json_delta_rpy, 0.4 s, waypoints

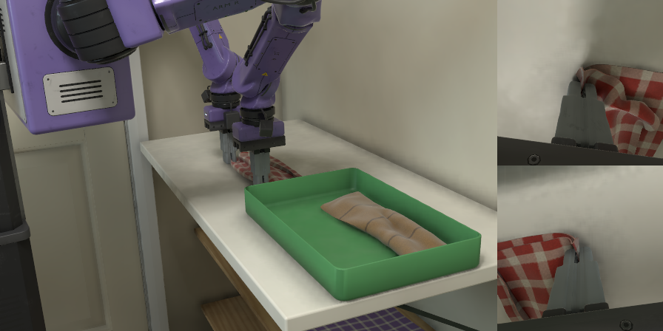R 396 -82 16, 0 0 -100, -99 14 0, 3. L 417 104 15, 0 0 -100, 99 -14 0, 3. Base. Camera -156 -1108 426, 43 85 -31, 88 -47 -5

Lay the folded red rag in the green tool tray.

{"right": {"position": {"x": 55.3, "y": -7.3, "z": 157.5}, "rotation": {"roll": 0.1, "pitch": 0.1, "yaw": 0.0}, "grip": 0.00}, "left": {"position": {"x": 56.0, "y": -7.3, "z": 157.1}, "rotation": {"roll": 0.0, "pitch": 0.1, "yaw": 0.0}, "grip": 0.00}}
